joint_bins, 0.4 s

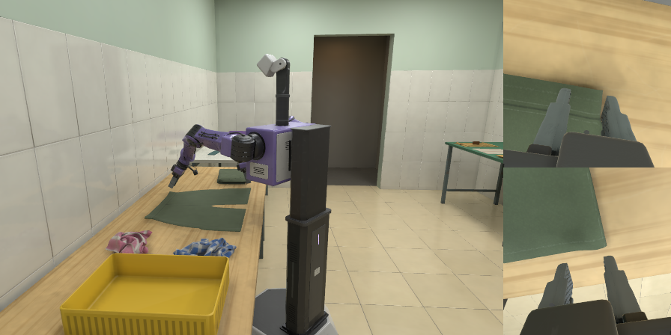R joints 100 38 61 102 -51 -96 50, 444 -183 63, -21 -16 -96, 63 -78 0, 36. L joints 100 6 39 52 -64 -63 105, 713 188 66, 39 31 -87, 63 -78 0, 36. Torso joints 733. Base. Camera -878 1192 616, 67 -71 -24, -73 -69 -1

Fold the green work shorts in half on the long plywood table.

124 124 127 123 125 132 126 98 123 125 125 123 127 130 130 98 128 128 128 128
